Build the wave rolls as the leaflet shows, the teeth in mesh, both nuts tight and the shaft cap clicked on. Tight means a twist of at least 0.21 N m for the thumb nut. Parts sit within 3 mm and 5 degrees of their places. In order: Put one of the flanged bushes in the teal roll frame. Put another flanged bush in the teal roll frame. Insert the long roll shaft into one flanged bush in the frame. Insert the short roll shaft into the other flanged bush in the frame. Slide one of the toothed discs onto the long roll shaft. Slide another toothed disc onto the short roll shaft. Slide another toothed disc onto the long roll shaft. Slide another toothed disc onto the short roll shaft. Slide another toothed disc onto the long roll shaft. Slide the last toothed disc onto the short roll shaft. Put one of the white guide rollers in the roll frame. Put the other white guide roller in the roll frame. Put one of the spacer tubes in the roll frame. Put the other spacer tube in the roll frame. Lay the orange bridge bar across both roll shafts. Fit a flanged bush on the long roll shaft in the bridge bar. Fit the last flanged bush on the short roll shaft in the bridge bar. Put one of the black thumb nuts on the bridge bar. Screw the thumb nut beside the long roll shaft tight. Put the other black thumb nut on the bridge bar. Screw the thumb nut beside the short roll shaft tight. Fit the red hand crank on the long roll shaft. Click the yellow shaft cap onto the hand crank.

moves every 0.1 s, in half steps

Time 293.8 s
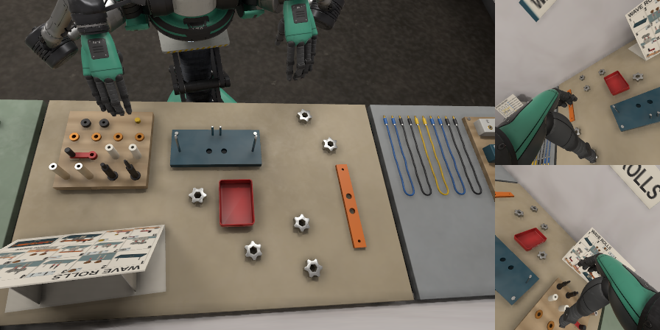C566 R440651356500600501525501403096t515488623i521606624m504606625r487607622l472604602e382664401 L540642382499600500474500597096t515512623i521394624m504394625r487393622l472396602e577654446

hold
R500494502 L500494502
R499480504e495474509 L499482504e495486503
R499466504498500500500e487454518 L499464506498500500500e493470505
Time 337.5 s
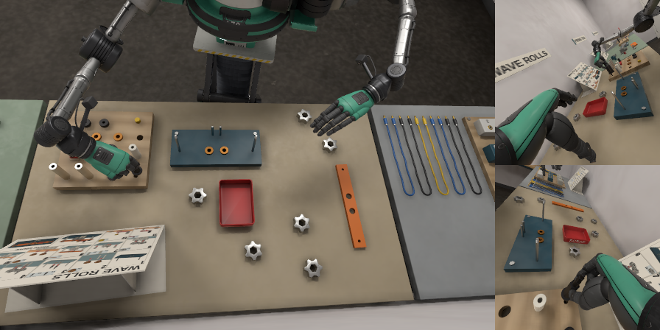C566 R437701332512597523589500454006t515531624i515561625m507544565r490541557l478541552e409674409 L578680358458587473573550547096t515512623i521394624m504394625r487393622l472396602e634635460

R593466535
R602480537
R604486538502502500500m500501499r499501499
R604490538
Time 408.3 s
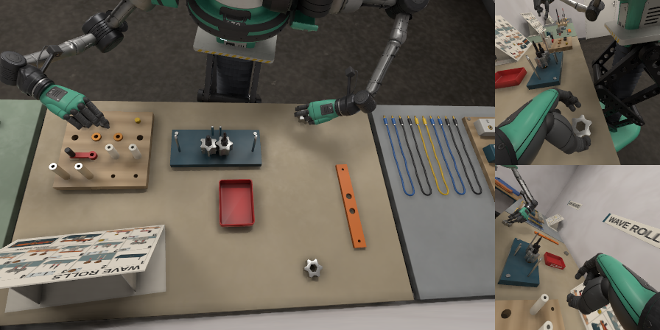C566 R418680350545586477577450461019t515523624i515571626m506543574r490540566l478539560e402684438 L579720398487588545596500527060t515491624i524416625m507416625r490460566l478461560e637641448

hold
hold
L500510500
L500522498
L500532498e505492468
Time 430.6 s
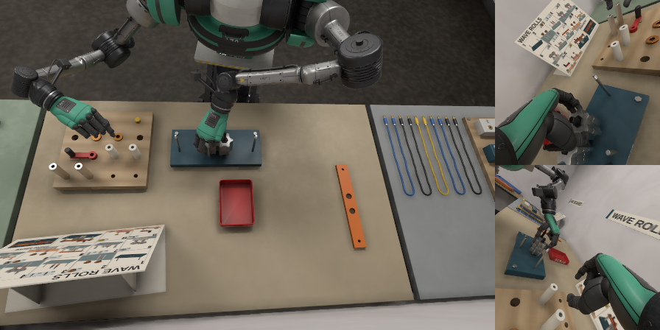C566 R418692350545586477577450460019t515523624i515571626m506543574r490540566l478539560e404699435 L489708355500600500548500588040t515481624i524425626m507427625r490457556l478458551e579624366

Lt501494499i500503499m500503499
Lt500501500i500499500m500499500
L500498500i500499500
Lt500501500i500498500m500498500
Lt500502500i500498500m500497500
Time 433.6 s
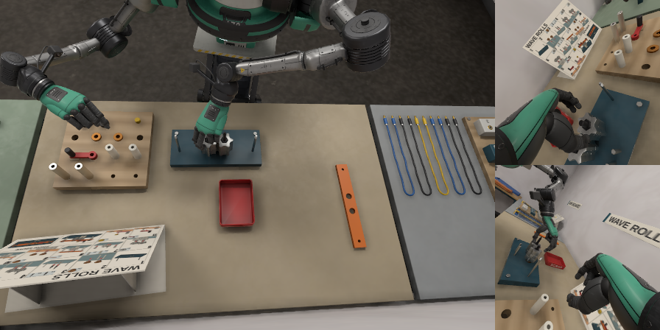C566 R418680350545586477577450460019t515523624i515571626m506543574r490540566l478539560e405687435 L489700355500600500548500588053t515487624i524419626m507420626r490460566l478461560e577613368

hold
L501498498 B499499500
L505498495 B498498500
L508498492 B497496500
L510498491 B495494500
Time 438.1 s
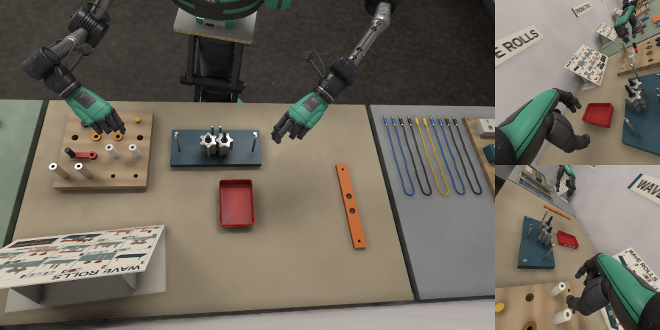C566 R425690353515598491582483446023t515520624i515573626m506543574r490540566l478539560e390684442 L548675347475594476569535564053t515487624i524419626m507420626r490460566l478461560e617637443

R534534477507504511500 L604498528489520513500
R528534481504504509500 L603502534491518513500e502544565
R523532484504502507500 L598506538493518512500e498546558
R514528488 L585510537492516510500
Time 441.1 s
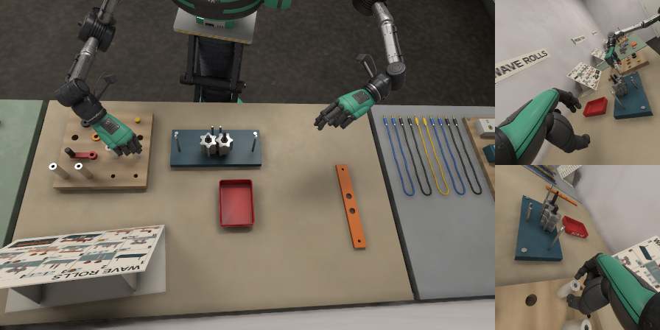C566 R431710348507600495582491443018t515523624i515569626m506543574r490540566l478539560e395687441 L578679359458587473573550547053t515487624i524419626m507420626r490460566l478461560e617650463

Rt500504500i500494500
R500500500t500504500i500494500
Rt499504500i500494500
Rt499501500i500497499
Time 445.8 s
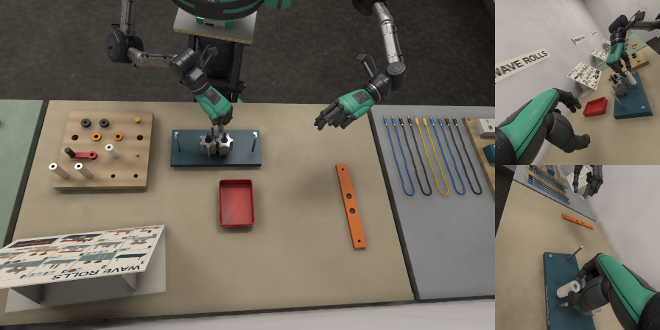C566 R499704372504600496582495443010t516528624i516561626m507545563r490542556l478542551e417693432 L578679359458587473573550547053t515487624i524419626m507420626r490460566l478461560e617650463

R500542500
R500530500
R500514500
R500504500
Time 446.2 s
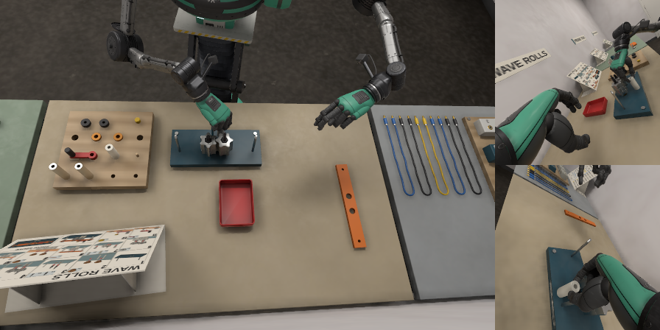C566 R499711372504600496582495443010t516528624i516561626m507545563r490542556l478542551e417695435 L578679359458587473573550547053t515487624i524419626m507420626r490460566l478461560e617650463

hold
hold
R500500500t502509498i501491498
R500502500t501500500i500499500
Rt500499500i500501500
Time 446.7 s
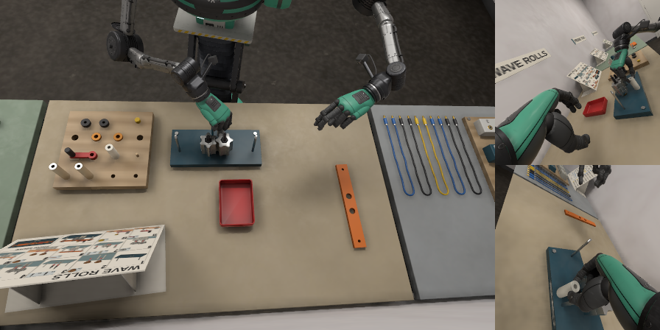C566 R499711372504600496582495443011t516527624i516562626m507545563r490542556l478542551e417695435 L578679359458587473573550547053t515487624i524419626m507420626r490460566l478461560e617650463

Rt499499500i500501500
Rt500499500i500502500
Rt500498500i500502500
Rt500496499i500506499m500500502r500499504l500499503
Rt499497500m500499507
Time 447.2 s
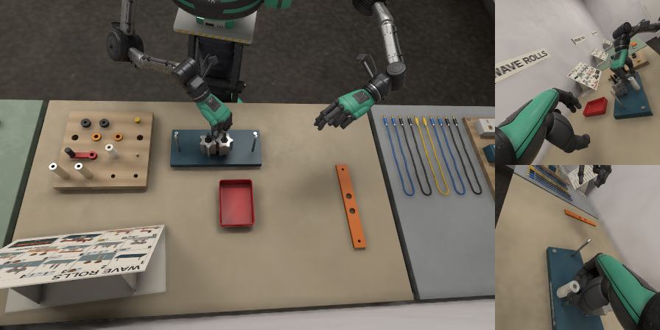C566 R499711372504600496582495443016t516524624i516565626m507545564r490542557l478541552e417695435 L578679359458587473573550547053t515487624i524419626m507420626r490460566l478461560e617650463

Rt499500500i499504500r500497504l501498506
R500496500t499499500i499504500m499500506r500499505
R500478500t500498500i500504500l500500503
R496458499t500497500m500500502r500501503l500500502
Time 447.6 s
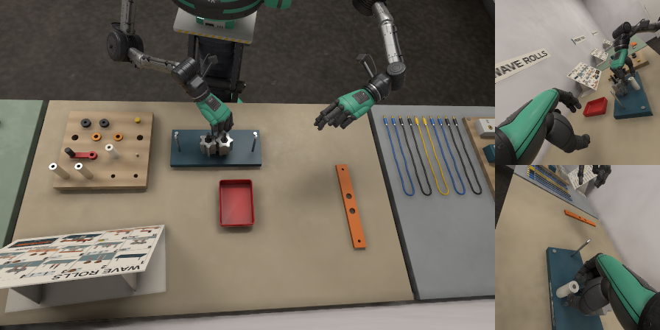C566 R499710372504600496582495443020t515522624i515571625m506544571r490540563l479539557e417695434 L578679359458587473573550547053t515487624i524419626m507420626r490460566l478461560e617650463

R478440495500502500500i500502500m500500502r500500502l500500502
R454434489500504500500m500500502r500500502
R425442479500506500500m500500502 L500500500
R403458472500508500500
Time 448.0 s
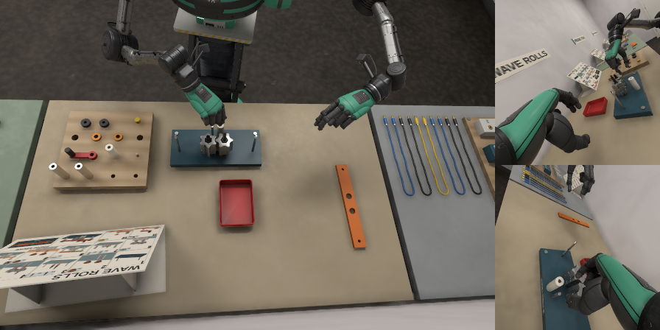C566 R490697369504600496581494441023t515520624i515573625m506544573r490540566l478539559e413691431 L578680359458587473573550547053t515487624i524419626m507420626r490460566l478461560e617650463

R392474471501510498500
R390482469501510498500e450492523
R390488469500510500500e455492525
R390494469500510500500
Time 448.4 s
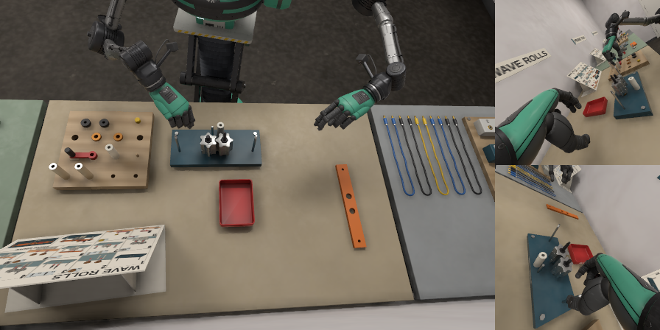C566 R467693363505600495576493436023t515520624i515573625m506544574r490540566l478539559e402689435 L578680359458587473573550547053t515487624i524419626m507420626r490460566l478461560e617650463

R389498467500510500500
R389502467500510498500
R390504469500510498500
R390508469500510500500
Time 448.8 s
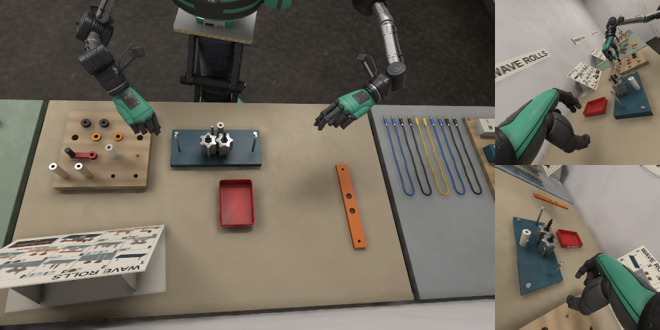C566 R444693356506600495571492430023t515520624i515573625m506544574r490540566l478539559e393686441 L578680359458587473573550547053t515487624i524419626m507420626r490460566l478461560e617650463

R390514469500510500500
R392516471498510500500
R403520472498510499500
R418524477500508500500
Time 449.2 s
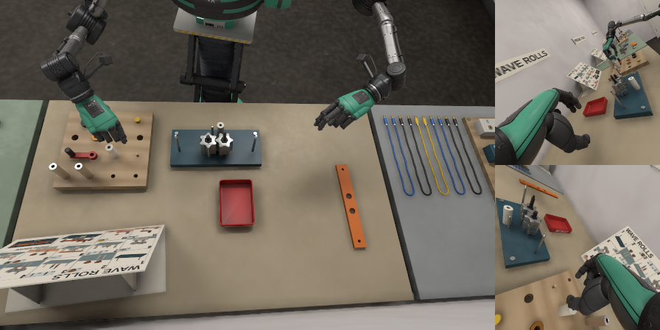C566 R422697350506600494566491425023t515520624i515573625m506544574r490540566l478539559e388683444 L578680359458587473573550547053t515487624i524419626m507420626r490460566l478461560e617650463

R442528483500504500500
R465524490498502500500
R485516496
R496506499
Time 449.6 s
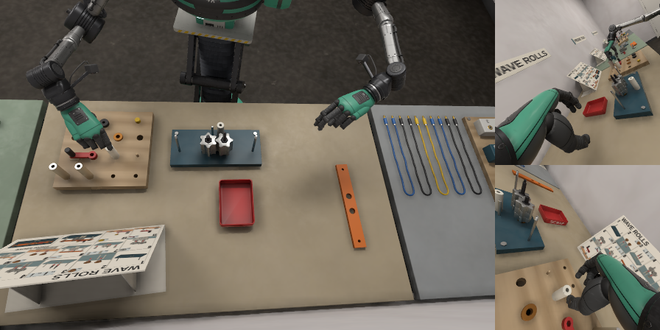C566 R413702347506600493565491424023t515520624i515573625m506544574r490540566l478539559e387683445 L578680359458587473573550547053t515487624i524419626m507420626r490460566l478461560e617650463

hold
hold
hold
R500510500
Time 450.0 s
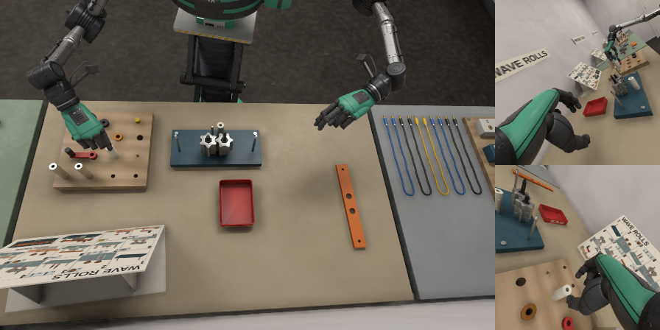C566 R413702347506600493565491424023t515520624i515573625m506544574r490540566l478539559e387683445 L578680359458587473573550547053t515487624i524419626m507420626r490460566l478461560e617650463

R502522501
R502532501
R500532500
R500528500
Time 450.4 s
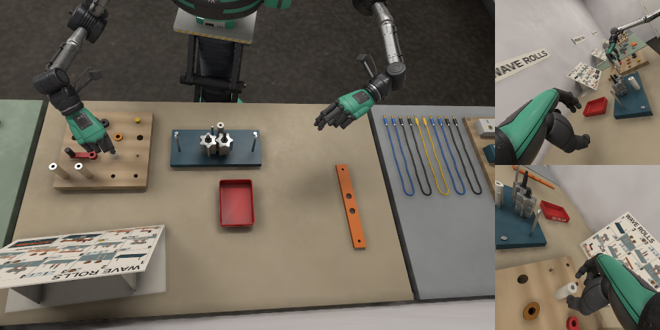C566 R414708348506600493565491424023t515520624i515573625m506544574r490540566l478539559e388684447 L578680359458587473573550547053t515487624i524419626m507420626r490460566l478461560e617650463

R500522502
hold
R500502500
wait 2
R500500500t500505500i500495500
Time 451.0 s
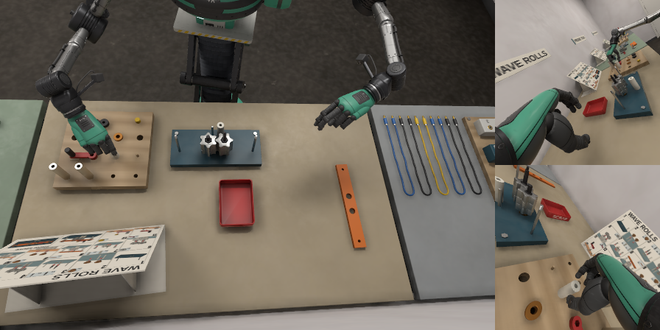C566 R414710348506600493565491424023t515520624i515573625m506544574r490540566l478539559e388685447 L578680359458587473573550547053t515487624i524419626m507420626r490460566l478461560e617650463

R500502500
Rt500505500i500495500
Rt500504500i500495500
Rt500504500i500495500
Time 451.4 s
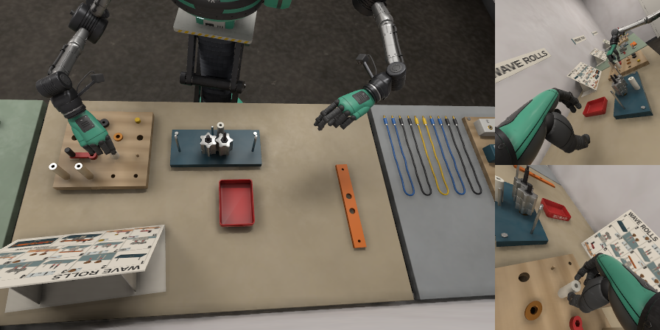C566 R414711348506600493565491424014t515526624i515567626m506544574r490540566l478539559e388685448 L578680359458587473573550547053t515487624i524419626m507420626r490460566l478461560e617650463

Rt500504500i500495500
Rt500504500i500495500
Rt500501500i500499500
Rt500505498i501493498r500500499
Rt501512497i502487496m500500497r500500497l501500498
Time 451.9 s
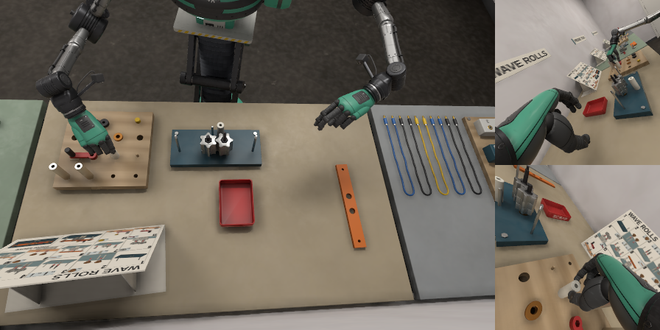C566 R414711348506600493565491424010t515529624i515564626m506544574r490540566l478539559e388685448 L578680359458587473573550547053t515487624i524419626m507420626r490460566l478461560e617650463

Rt501517495i502483494
Rm500500497r500500497l501500497
Rt502518495i503484495m500500497r500500497
Rm500500497r500500497l500500498
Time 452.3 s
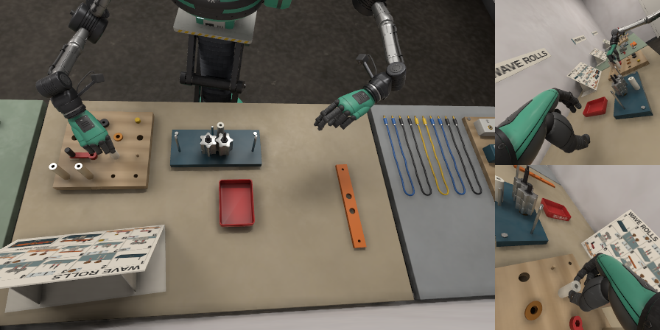C566 R414711348506600493565491424008t515530624i515562625m506544570r490540562l479540556e388685448 L578680359458587473573550547053t515487624i524419626m507420626r490460566l478461560e617650463

R500496500m500500497r500500497l500500498
R500480500
R502460501t502516495i502483494m500500497r500501497l500501498
R514440505500502500500
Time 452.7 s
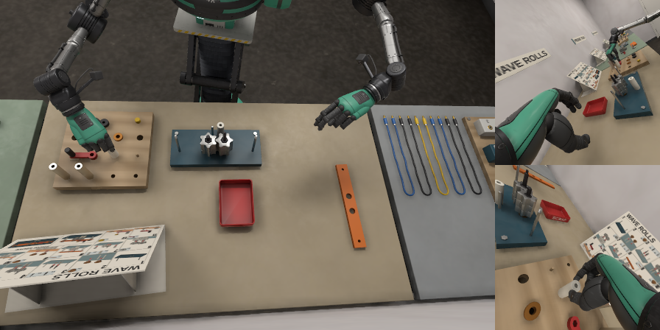C566 R414707348506600493565491424008t515530624i516563626m507544567r490540559l479540554e387684447 L578680359458587473573550547053t515487624i524419626m507420626r490460566l478461560e617650463

R531430511m500500497l500501498
R560436518502504500500
R585450527502504501500m500501498r499501499l500501498
R600462531500504502500
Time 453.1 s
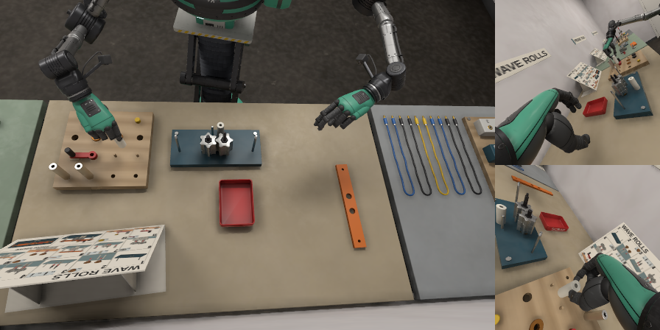C566 R425694351505600494563492422008t515530624i516563626m507544564r490541557l478541552e388683444 L578680359458587473573550547053t515487624i524419626m507420626r490460566l478461560e617650463

R602470531500504500500e527516483
R604478530502506500500m500500499r500501499
R605482532
R605484532500504500500
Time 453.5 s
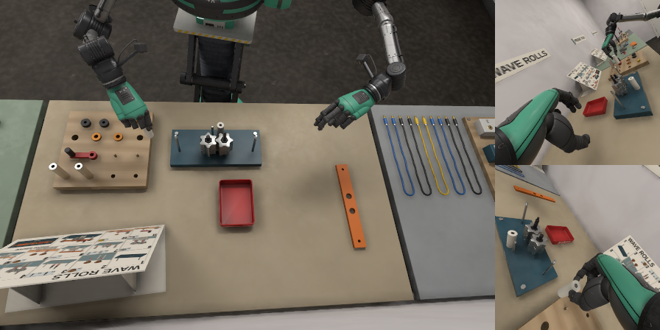C566 R447689358504600494560492420009t515530624i516563626m507545563r490542556l478542551e393686440 L578680359458587473573550547053t515487624i524419626m507420626r490460566l478461560e617650463

R605488532500504500500
R605492532500506500500
R605498532
R605502532500504500500
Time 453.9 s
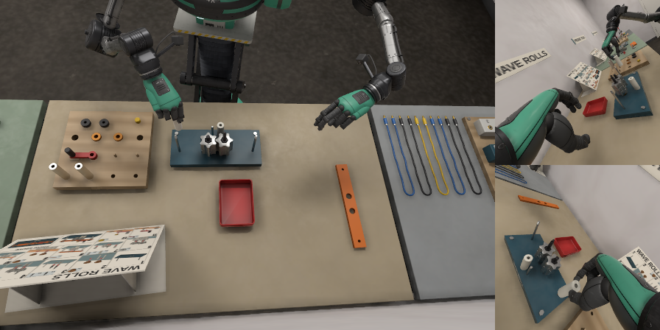C566 R469688364504600494557493418008t515530624i516563626m507545563r490542556l478542551e403689434 L578680359458587473573550547053t515487624i524419626m507420626r490460566l478461560e617650463

R603504533500506500500
R592510529
R578514524500504500500
R553520516
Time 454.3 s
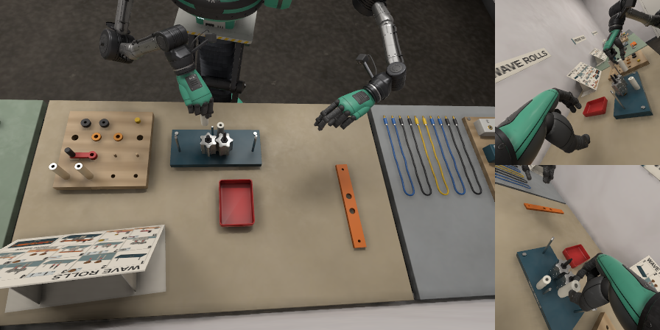C566 R488690370504600494554493416008t515530624i516563626m507545563r490542556l478542551e414691430 L578680359458587473573550547053t515487624i524419626m507420626r490460566l478461560e617650463

R531522511
R514516505
hold
hold
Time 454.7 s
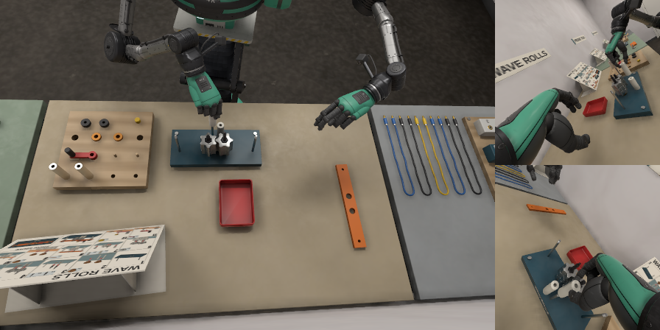C566 R493693372504600494554493416008t515530624i516563626m507545563r490542556l478542551e416692430 L578680359458587473573550547053t515487624i524419626m507420626r490460566l478461560e617650463

Rt503517495r500501500
hold
hold
hold
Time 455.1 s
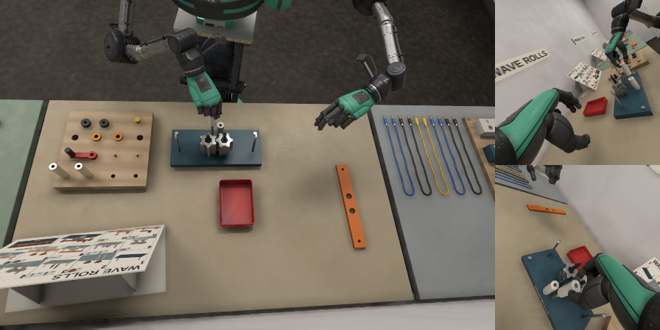C566 R492693372504600494554493416009t516530624i516562625m507545563r490543556l478542551e416692430 L578680359458587473573550547053t515487624i524419626m507420626r490460566l478461560e617650463

R498506500
R499514502
R499518502
R499516502498500500500
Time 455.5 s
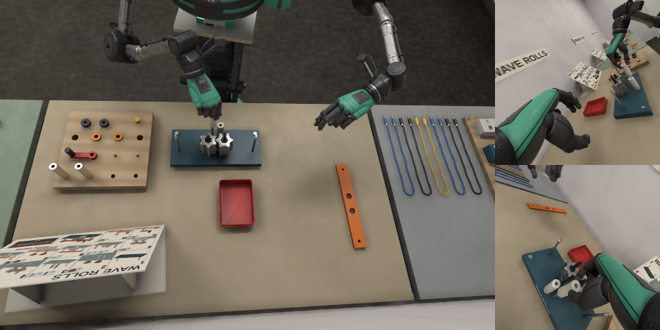C566 R492695372504600494554493416009t516530624i516562625m507545563r490543556l478542551e415693432 L578680359458587473573550547053t515487624i524419626m507420626r490460566l478461560e617650463

R499514502
R500512502
R500512500
R500514500
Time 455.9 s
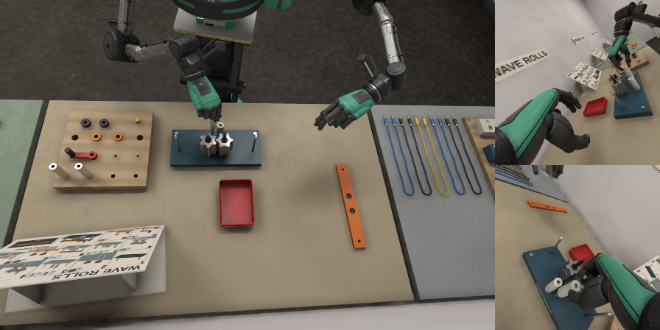C566 R492698372503600493554492416009t516530624i516562625m507545563r490543556l478542551e415694433 L578680359458587473573550547053t515487624i524419626m507420626r490460566l478461560e617650463

R500522500
R500532500
R500544500
R498548500
